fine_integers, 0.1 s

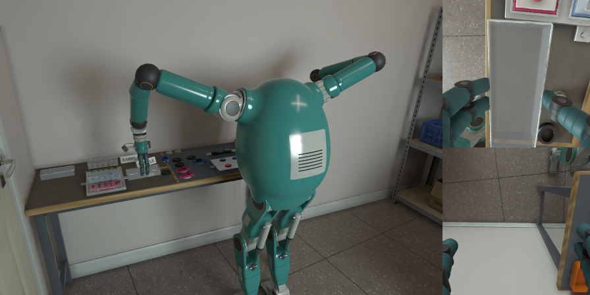R 251 -423 220, 0 -1 -100, 0 100 -1, 126, tips 0 -75 146, 12 74 147, -12 74 147. L 268 546 80, 1 -1 -100, 100 -3 1, 52, tips 0 35 145, 12 -34 146, -12 -34 146. Base. Camera -1058 795 722, 83 -41 -38, -44 -90 1
25102,-42259,22048,11,31395,-132,12610,0,-7490,14558,1152,7366,14673,-1152,7366,14673,26847,54582,8036,22492,21817,6,5168,0,3451,14492,1152,-3431,14638,-1152,-3424,14634,0,0,0

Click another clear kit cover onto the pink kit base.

25100,-42220,22059,11,31398,-138,12610,0,-7487,14559,1152,7360,14675,-1151,7360,14675,27766,59962,8548,22507,21726,49,3683,0,2091,14203,1152,-2405,14463,-1152,-2309,14456,1,12,0
